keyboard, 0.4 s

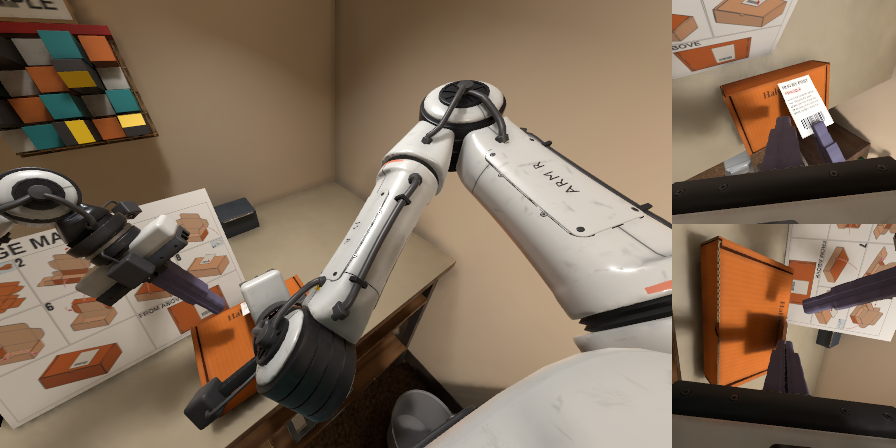R -132 367 229, -42 67 61, -39 -74 55, 0. L -215 362 227, 49 87 2, 74 -43 51, 0. Base. Camera 1337, 0 62 79, 100 0 0

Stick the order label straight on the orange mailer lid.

R> d15 f42 s22 L> d43 f42 w29
